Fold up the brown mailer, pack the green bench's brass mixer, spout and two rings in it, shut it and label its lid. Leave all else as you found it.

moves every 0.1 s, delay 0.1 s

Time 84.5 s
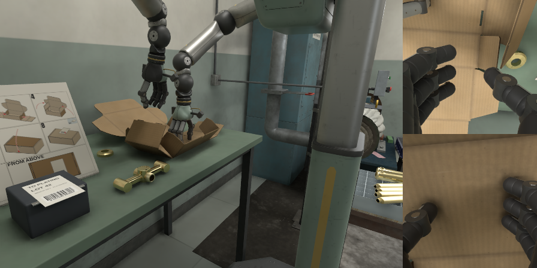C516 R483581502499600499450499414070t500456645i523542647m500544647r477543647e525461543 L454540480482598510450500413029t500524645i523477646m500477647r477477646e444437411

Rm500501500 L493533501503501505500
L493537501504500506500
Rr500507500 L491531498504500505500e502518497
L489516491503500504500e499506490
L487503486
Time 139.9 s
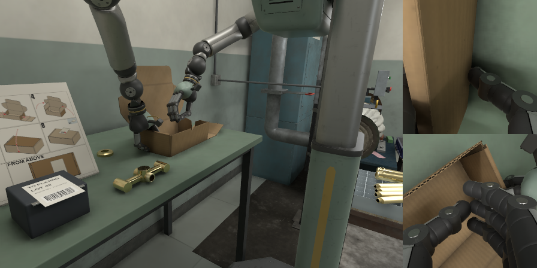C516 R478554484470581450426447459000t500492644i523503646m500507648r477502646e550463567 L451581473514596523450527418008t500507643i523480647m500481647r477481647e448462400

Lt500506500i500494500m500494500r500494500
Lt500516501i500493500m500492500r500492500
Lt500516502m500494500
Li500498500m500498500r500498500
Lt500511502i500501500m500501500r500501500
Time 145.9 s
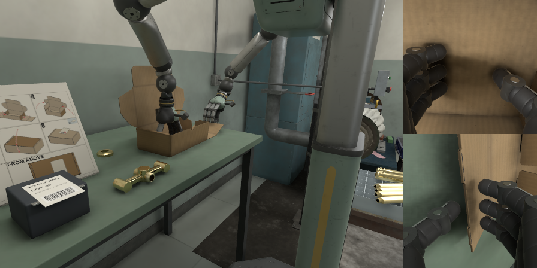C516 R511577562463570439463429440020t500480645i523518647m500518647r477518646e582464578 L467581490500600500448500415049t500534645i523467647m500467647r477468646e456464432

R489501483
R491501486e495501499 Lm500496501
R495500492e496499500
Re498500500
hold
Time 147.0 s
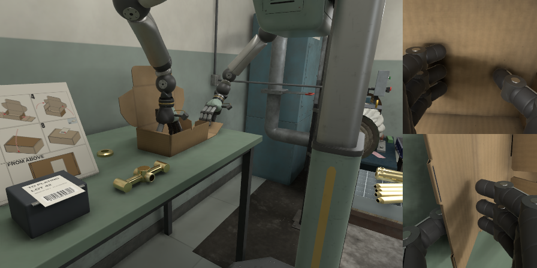C516 R508578556463570439464428441011t500484645i523514647m500513647r477514647e581465578 L467581490500600501448501415049t500534645i523467647m500467647r477468646e455464431

Rt500499500i500495500m500494500r500495500 Lt500502501
Ri500495500m500494500r500495500 Lr500493502
Ri500495500r500495500 Li500499501
Ri500495500r500495500
Rt500507498i500498499m500497499r500498499
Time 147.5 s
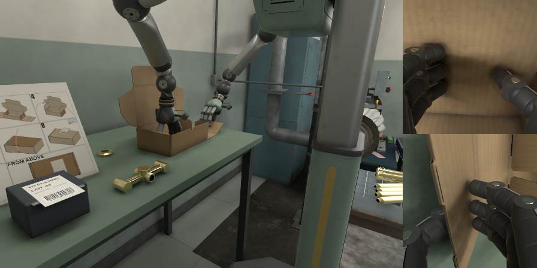C516 R508577556463570439464428441004t500484645i523507647m500505647r477507647e581465578 L467581490500600501448501415049t500534645i523466647m500467647r477468647e455464431

R500499500t500517493i500494496m500492496r500494496
R500497500t500525488i500490495m500487494r500490495
R501495500t500525487i500488494m500485492r500488494 Lr500492501
R501494501 Li500500501
R500492501t500522488i500488494m500484492 Lt500503501i500501500
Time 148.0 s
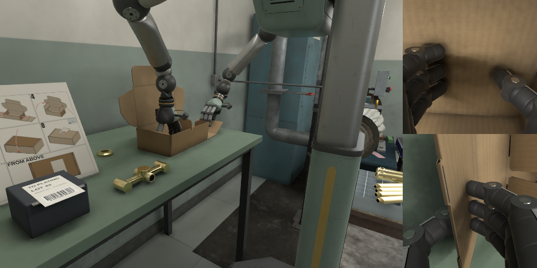C516 R507576556463569438464428441000t500489644i523505646m500505647r477505645e582464578 L467581490500600501448501415050t500534645i523466647m500467647r477467647e455464431

R499487498
R497482495
R494477491
R491475486
R488473482 Lt500503500
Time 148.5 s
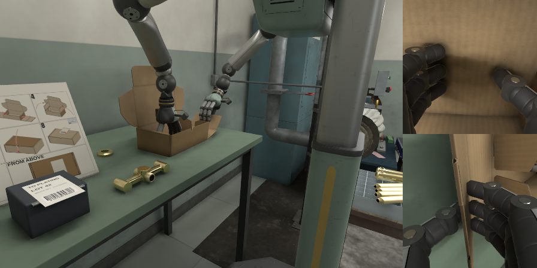C516 R506568553463570439464428441000t500490644i523504646m500504647r477505645e585459580 L467581490500600501448501415050t500534645i523466647m500467647r477467647e456464432

R484473476503500498500e497484504 Li500501500
R481474470511500493500
R478477466519500487500t500519490i500486493m500483491r500486493
R477482464524499483500 Li500501500
R476487463527499482500
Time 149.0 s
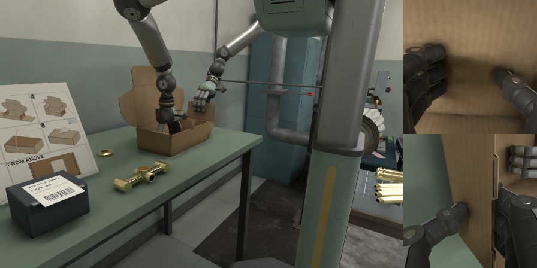C516 R497555540473585455455448428000t500491642i523506646m500505647r477506646e574448581 L467581490500600501448501414050t500535645i523467647m500467647r477467646e455464431

R477493465527499482500e414482474
R478498466527500482500t500518491i500485492r500485492e408492459
R479502468526500483500e410500445
R480505471523500485500
R488503482515500491500
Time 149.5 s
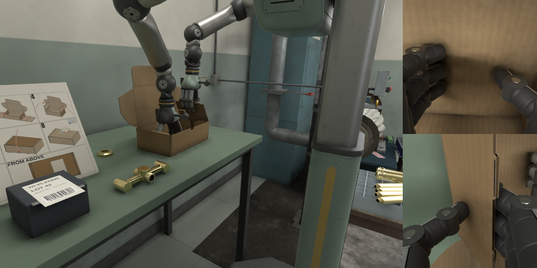C516 R487553523502600503448504415000t500491642i523506646m500505647r477506646e531444557 L467581490500600501448501414050t500535645i523467647m500467647r477467646e456464432

R495500490 Lt500502501
Lr500494502
Lt500499500i500501500m500499500r500499500
Rt500518492m500482490 Lt500494499i500502500m500502500r500502500
R498499495 Lt500493499m500502500r500502500
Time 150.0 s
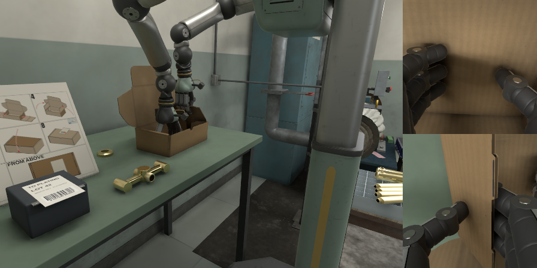C516 R486553521507599513448515416000t500490643i523505646m500505647r477506646e527444552 L467581490500600501448500414051t500537645i523469646m500468646r477467646e456464432

Rt500514494i500488494m500486492r500488494 Lr500502500
R502498501495500503500t500506498i500495498m500494498r500495498 Lr500502500
R506497507490500506500t500500499i500501500m500501500r500501500 Lt500496500
R509497511487500508500t500499500 Lt500497500i500499500m500500501r500501500
R511498514487500508500i500501499m500501499r500501499 Lt500498500
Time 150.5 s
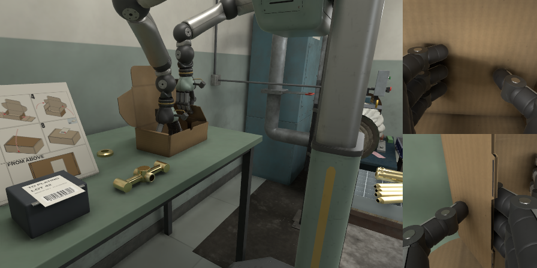C516 R487552523502600503448504415000t500490643i523507647m500506648r477507647e537443563 L467581490500600501448501415048t500534644i523469646m500469646r477468646e456464432

R511496515487500509500t500499500 Lt500499500m500499500
R511493515485500510500t500497500i500502499m500502499r500502499
R514485519480500512500t500492501i500508500m500507499r500508500
R518478525476500515500t500485501i500513500m500514499r500513500e578497528 Li500498501r500500501
R524483535476500516500t500484502i500514501m500515500r500514501 Lt500500501e503502504
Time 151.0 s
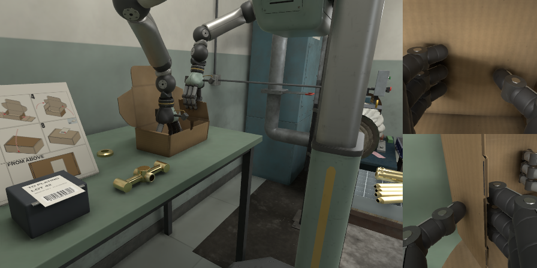C516 R493547532484595473450468419009t500484643i523512646m500511646r477512646e569443580 L467581490500600501448500415048t500534644i523469646m500469646r477467646e456464432

R529495544478500515500t500485501i500513500m500515500r500513500
R531509548481500512500i500509500r500509500
R532519548484500510500t500495500i500506500
R529527544488500508500t500499500
R526535538491500506500t500501500
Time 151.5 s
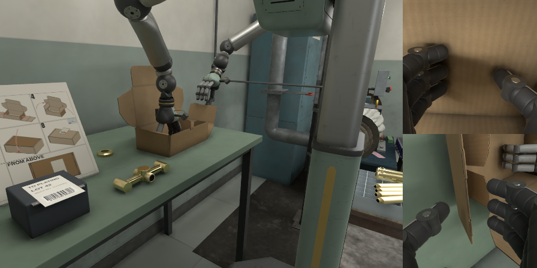C516 R508549557464572441462431438042t500468645i523527646m500527646r477527646e593449583 L467581490500600500448500415048t500535645i523469646m500468646r477468646e456463432

R514539519495500503500t500502500
R500538499
R487530480
R480518468500501500500
R479504468497501503500
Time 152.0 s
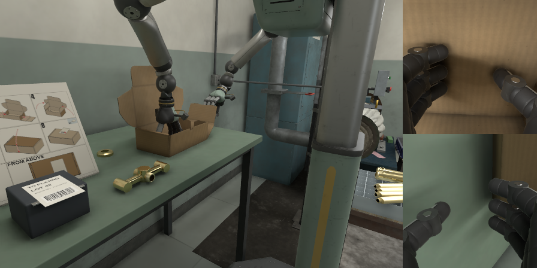C516 R509568559462567436465425443041t500470645i523528647m500528646r477528646e586462579 L467581490500600500448500415049t500535645i523469646m500468646r477468646e456463432

R482495471493500505500
R483490472491500506500
R482490473492500506500e496509496
R482491473494500504500e493506497
R482492472497500502500
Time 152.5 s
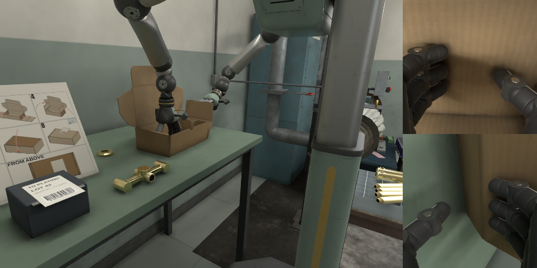C516 R500565543456554428472416454040t500470645i523528647m500528646r477528646e584467577 L467581490500600500448500415049t500534645i523469646m500468646r477468646e456463432

R483492472503500498500
R483492474508500495500
R484493476513500492500
R487496479518500488500
R490504483522500485500
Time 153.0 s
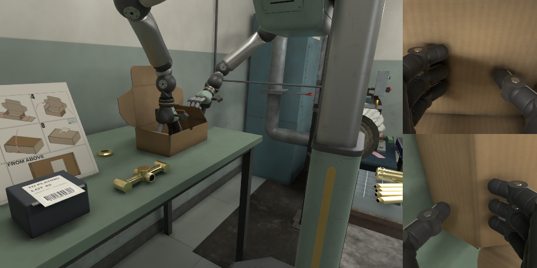C516 R491562530461566436466425443040t500470645i523527646m500528646r477527646e578462578 L467581490500600500448500415049t500535645i523469646m500468646r477468646e456463432

R493513487525500483500i500502501e456487494
R495520490527500482500r500501501
R496523493527500483500
R498524496521500487500
R499522498513500492500r500499500
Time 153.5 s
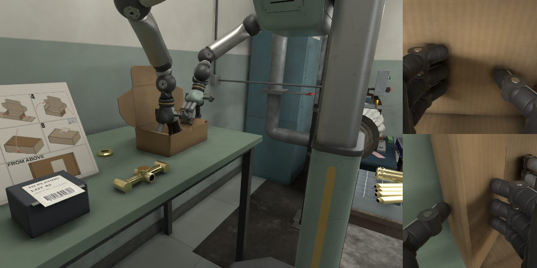C516 R488570525484595474451469419041t500470645i523529647m500528646r477529647e553460570 L467581490500600500448500415049t500534645i523469646m500468646r477468646e456463433

R500514499506500495500
R501505500502500498500m500499501
Rr500498500
R501500500i500499500
hold
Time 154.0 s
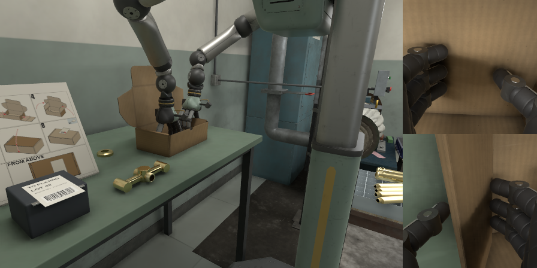C516 R488575525489598482449479417041t500470645i523529647m500529647r477529647e549461567 L467581490500600501448500415049t500534645i523469646m500468646r477468646e456463432

hold
R498500502t500501500i500498499m500498499
R496500504t500504500i500494499
R495501506t500505500
R495501507i500501500m500499500
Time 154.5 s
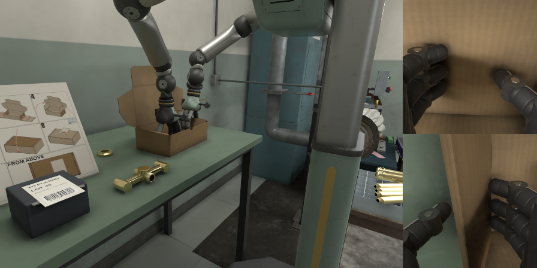C516 R487576526489598482449479417037t500472645i523526646m500527646r477528647e549461567 L467581490500600501448500415049t500534645i523469646m500468646r477467646e456463432

R496501507t500505500i500501500
R497501506t500504500i500501500
R499502505t500504500
R500502504t500504500
R501501504t500504500m500499500
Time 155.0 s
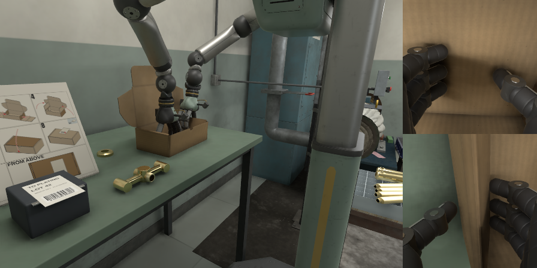C516 R485577529489598482449479416032t500478645i523528647m500528647r477528647e548462567 L467581490500600501448500415048t500534645i523469646m500468646r477467646e456463433

R502501504t500504500
R502501504t500504501
R502501503t500504500i500499499
R502501503t500505500i500499500m500498499r500498499
Rt500505500i500499500m500498499
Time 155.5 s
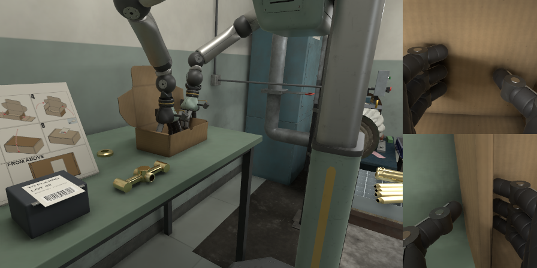C516 R486577530489598482449479416028t500484645i523530647m500530647r477530647e549462567 L467581490500600501448500415048t500534645i523469646m500468646r477467646e456463433

Rt500505500i500499500m500498499r500498499
R501500502t500505500i500499500m500499500r500499500
Rt500505500
Rt500501500m500499500
R501500501t500508496i500493498m500493498r500493498
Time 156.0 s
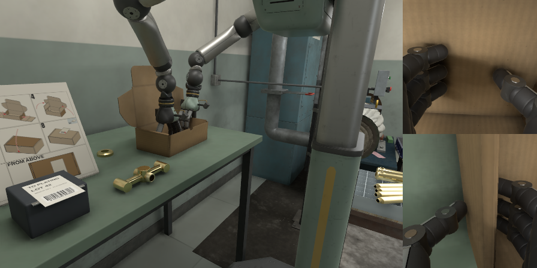C516 R486577531489598482449479416026t500489645i523532647m500532647r477532647e549462567 L467581490500600501448500415048t500534645i523469646m500468646r477467646e456463433

Rt500517491i500487497m500487497r500487497
Rt500523486i500483496m500483496r500483495
hold
Ri500486496m500486496r500486496
Rt500518490i500488497
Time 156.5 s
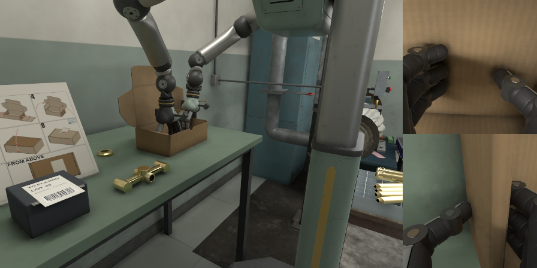C516 R487578531490598482449479416011t500495642i523524646m500524646r477524646e549462567 L467581490500600500448500414048t500534645i523469646m500468646r477468646e456463432

Rm500489497
Rr500489497
R499497499499500501500
R500496500496500503500
R501495501492500506500e514498509
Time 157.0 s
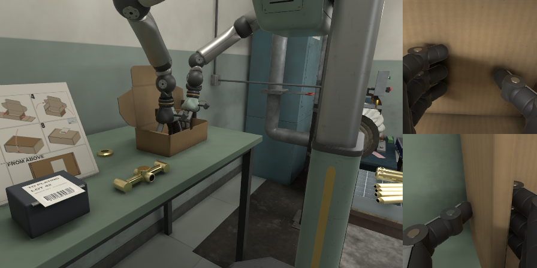C516 R486578531488597480449477417010t500495642i523523646m500523646r477524646e551462568 L467581490500600501448500414048t500534645i523469646m500468646r477468646e456463432

R501494501490500507500e518499510
R501493501490500507500t500518491i500489497m500488497r500488497
R501494501491500506500
R501494501492500505500
Ri500488496m500488496r500488496
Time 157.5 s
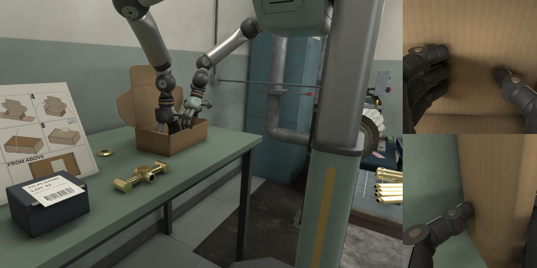C516 R487576532479591465453459422010t500496642i523523647m500523647r477524647e559463572 L467580490500600502448501415048t500535645i523470646m500469646r477469646e455463432

R500495500497500502500
hold
hold
R500498500505500497500
R500500499510500494500
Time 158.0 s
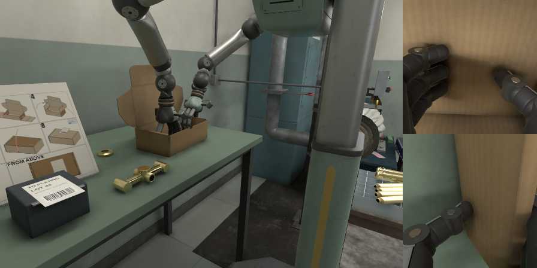C516 R487576532480592467452461421009t500496643i523523646m500523647r477523646e558463572 L467580490500600501448501414048t500535645i523470646m500469646r477468646e455463432

R499501498511500493500t500519490i500487496m500487496r500487496
R499501498511500492500
R499499498511500493500
R500498498510500494500t500521489
hold
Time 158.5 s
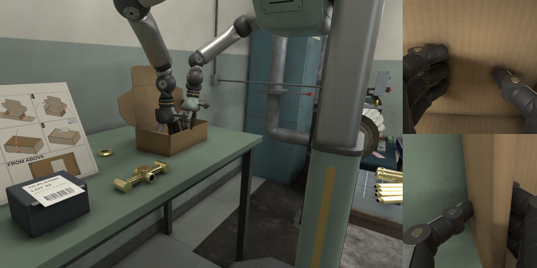C516 R487577532492599486449484416005t500496644i523519645m500519645r477519645e547461566 L467581490500600500448500414048t500534645i523469646m500468646r477468646e456463433

R500499499
R501499499497500502500t500521487i500490497m500490496r500490497
R501499499492500505500
R501499500490500506500
R501499500490500507500
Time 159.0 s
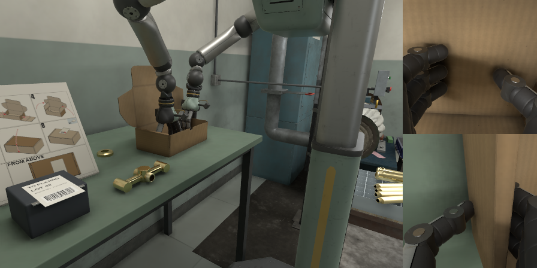C516 R487577532487597479450475417004t500497644i523519646m500519645r477519646e552462569 L467581490500600500448500414048t500534645i523469646m500468646r477468646e456463432

R501498499490500507500
R500498499491500506500e514502506
R500497499494500504500
hold
Rt500520488i500488496m500488496r500488496
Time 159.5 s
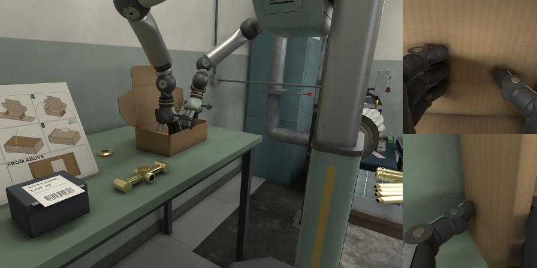C516 R487578532480592467452462421004t500498643i523520646m500520646r477520646e558463571 L467581490500600500448500414049t500535645i523469646m500468646r477468646e456463432

hold
hold
R500499498 L501497498
R500500499498500501500 L501486499
L500470500r500498500
L500462499m500499501r500499500
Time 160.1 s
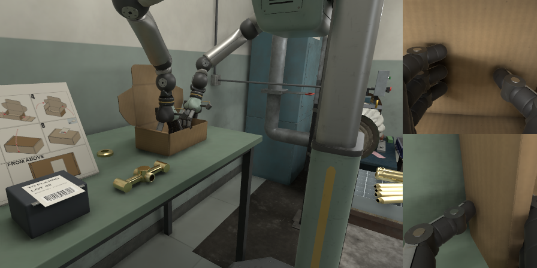C516 R486578532480592466452461421004t500498643i523520646m500520646r477520646e558463571 L467575490500600500448500414049t500534645i523468647m500468646r477467647e454460431

R502500499 L501473499
L501491498
R501500499
hold
hold
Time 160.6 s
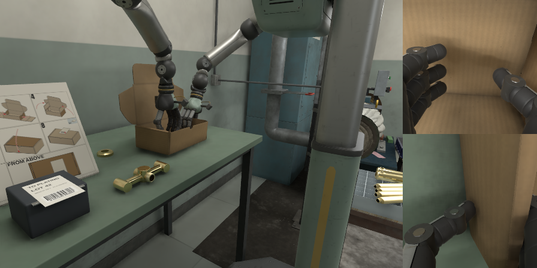C516 R487578532480592466452461421004t500498643i523520646m500520646r477520646e558463571 L467568490500600500448500414050t500534645i523467647m500467647r477467647e452456430

hold
R502499499t500519490
R502499498
hold
hold
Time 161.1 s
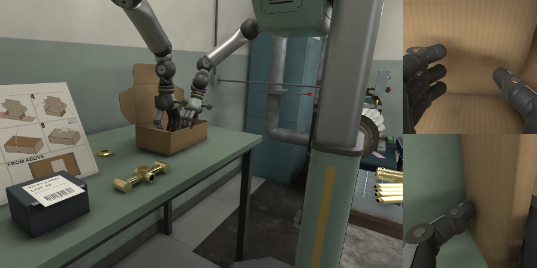C516 R487578532480592466452461421004t500498644i523520646m500520646r477520646e559463572 L467568490500600500448500414050t500534645i523467647m500467647r477467647e452456430

hold
L508483497504503497500t500496500i500504500m500504500r500503500e493489490
L516467496508505495500t500494500i500505500m500506500r500505500
L520465499510505494500i500506500r500505500
L522475503509505494500t500494500i500506500m500506500r500505500
L523486510508506495500t500494500i500506500m500506500r500505500
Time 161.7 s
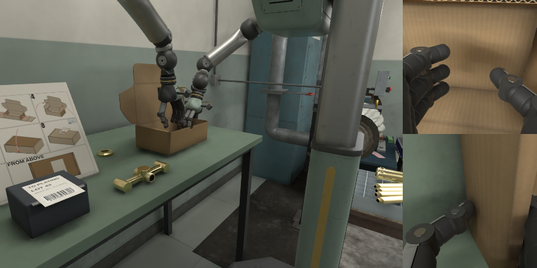C516 R487578532480592466452461421004t500498644i523520646m500520646r477520646e558463572 L474556491507599511443513419040t500530645i523472647m500472647r477471647e448450420

L526494516507505495500t500494500i500506500m500506500r500505500
L528498518507505495500t500494500i500506500m500506500r500505500
L527498518507505495500t500494500i500506500m500506500r500505500e503506506
L526498517507504495500t500494500i500506500m500506500r500505500
L525498516507504496500t500494500i500506500m500506500r500505500
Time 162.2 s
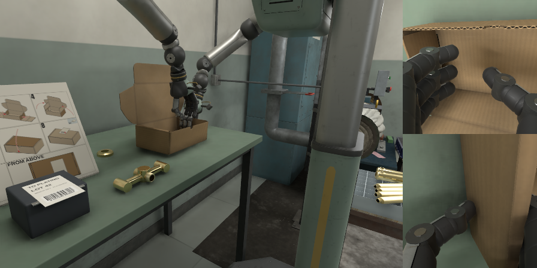C516 R487578532480592466452461421004t500499644i523520646m500520646r477520646e559463572 L488553501517596524437529428023t500522645i523481647m500481647r477478647e449454422

L521500514505503497500t500494500i500506500m500506500r500505500
L515503512t500494500i500506500m500506500r500505500
L512505511501501499500t500494500i500506500m500506500r500505500
L510505510t500494500i500506500m500506500r500505500
L509504509t500494500i500506500m500506500r500505500
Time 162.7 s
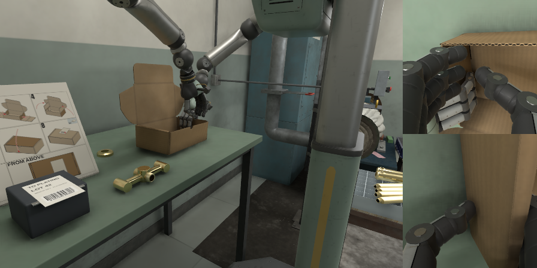C516 R487578532480592466452461421004t500499644i523520646m500520646r477520646e558463572 L497555509522593528436536432006t500513645i523490647m500489647r477485647e452458428

L509504509t500494500i500505500m500506500r500505500
L510505510t500495500r500505500
L509505509m500503499r500505500
L506502505t500497499r500505500
Lt500496498i500502499m500504498r500501499
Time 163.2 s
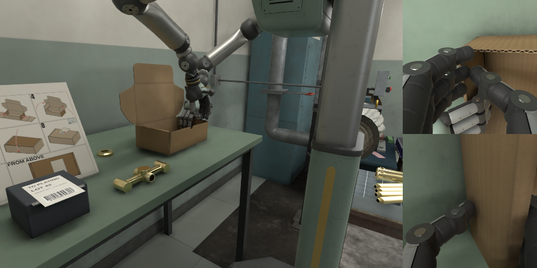C516 R487578532480592466452461421004t500499644i523520646m500520646r477520646e558463572 L501558515522593528436536432000t500508646i523495647m500493648r477492647e455460433

Lt500495498
hold
Lt500495498i500501499r500499500
Lr500501500
Rt500514492i500489496m500489496r500489496 L499501500499495499500i500501500r500501500e501499502
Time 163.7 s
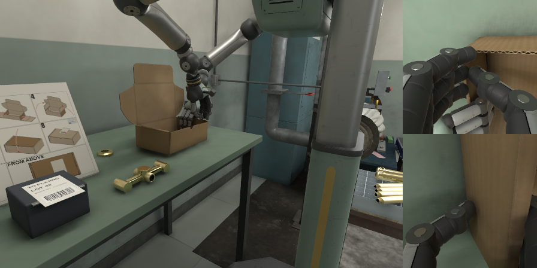C516 R487578532480592466452461421004t500499644i523520646m500520646r477520646e558463572 L501558515522593528436536432000t500507645i523497646m500493648r477493646e455460433

R501500499t500511495i500491497m500491497r500491497 L497503503497487496500
R501501499t500509496i500492497m500492497r500492497 L497505503496487495500t500496498
R501502499t500507496i500493497m500493497r500493497 L499506501498493497500t500497498m500504498
R501504499t500507497m500493498r500493498 L500506500
R501506499t500506498i500493498m500493498r500493498 L500506500500500500500
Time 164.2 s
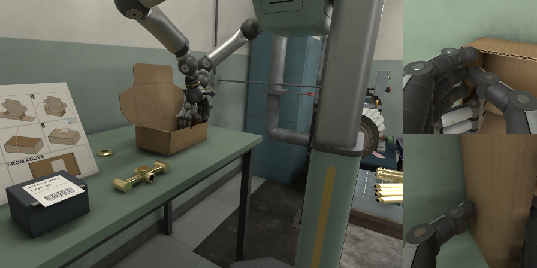C516 R487578532479592466453460421005t500498643i523521646m500521646r477521646e558464571 L500561516523593528449536422000t500507645i523498646m500493647r477494646e456463434

R501508499t500505498 L501507499
R501510499i500494498m500494498r500494498 L501509499
R501510499t500508496i500495499m500495499r500495499 L500510499
Ri500495499 L500510498m500502499
R500509498m500495499 L500510498
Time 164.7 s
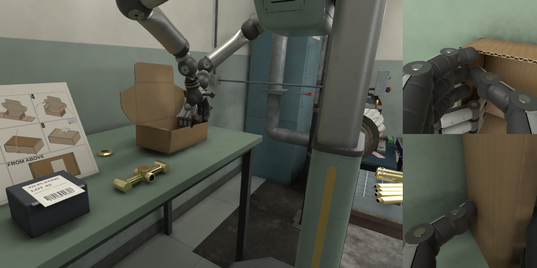C516 R487579532479592466453460422004t500500642i523522646m500522646r477522646e558464571 L500561516523593529449537422000t500507645i523498645m500494647r477495645e457464434

Lt500497499
Lt500497498m500502500
hold
R500509498 L500510498t500498498
R500511498 L500512498
